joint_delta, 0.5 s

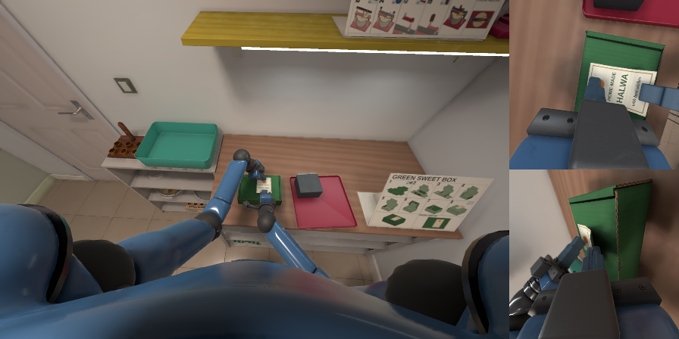R joints -41 -12 101 -44 -49 146, 478 -25 958, 83 3 -55, -55 -2 -83, 0. L joints -16 22 72 25 -82 -75, 568 -16 949, 8 -46 -89, -100 -2 -8, 0. Torso joints 822. Base. Camera 100 4 1735, 55 3 -83, 5 -100 0

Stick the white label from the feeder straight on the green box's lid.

R500500499499501501513 L500502491500505498501 B500500500
